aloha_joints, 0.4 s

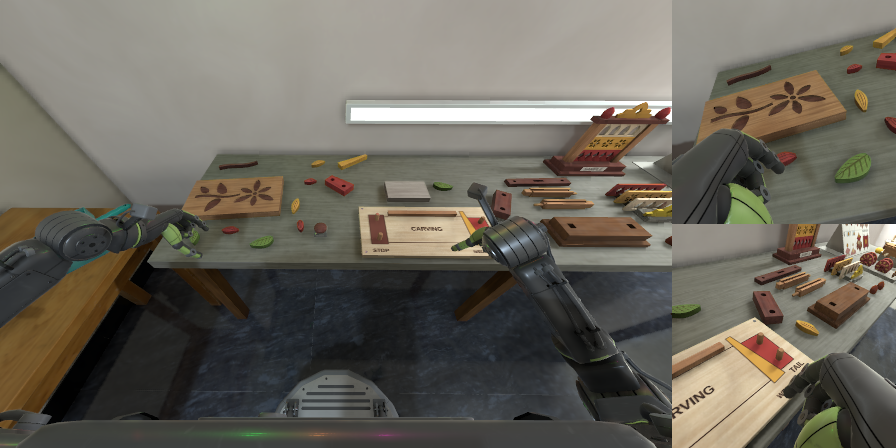R joints 12 43 -11 131 11 -107 97, 439 -340 871, 37 16 -91, 39 -92 0, 47, tips 15 4 125, 15 89 126, 6 44 74, -10 40 66, -22 39 60. L joints -7 74 4 118 67 -51 47, 443 342 876, 8 -40 -91, -98 -18 -1, 47, tips 15 -4 124, 15 -89 126, 6 -44 75, -10 -40 66, -22 -39 60. Torso joints 363. Base. Head 0 49. Camera 101 0 1329, 66 0 -75, 0 -100 0
[-0.129, 1.289, 0.070, 2.063, 1.163, -0.898, 0.820, 0.49, 0.015, -0.004, 0.124, 0.015, -0.089, 0.126, 0.006, -0.044, 0.075, -0.010, -0.040, 0.066, -0.022, -0.039, 0.060, 0.218, 0.758, -0.190, 2.294, 0.195, -1.864, 1.696, 0.49, 0.015, 0.004, 0.125, 0.015, 0.089, 0.126, 0.006, 0.044, 0.074, -0.010, 0.040, 0.066, -0.022, 0.039, 0.060, 0.363, 0.000, 0.000, 0.000, 0.000, 0.851]

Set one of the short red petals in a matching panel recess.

[-0.144, 1.289, 0.084, 2.066, 1.164, -0.895, 0.819, 0.50, 0.015, -0.004, 0.124, 0.015, -0.090, 0.126, 0.006, -0.044, 0.075, -0.010, -0.040, 0.067, -0.021, -0.038, 0.059, 0.216, 0.759, -0.189, 2.299, 0.194, -1.867, 1.698, 0.49, 0.015, 0.004, 0.125, 0.015, 0.089, 0.126, 0.006, 0.044, 0.074, -0.010, 0.041, 0.066, -0.021, 0.039, 0.060, 0.363, 0.074, -0.042, -0.005, 0.000, 0.849]
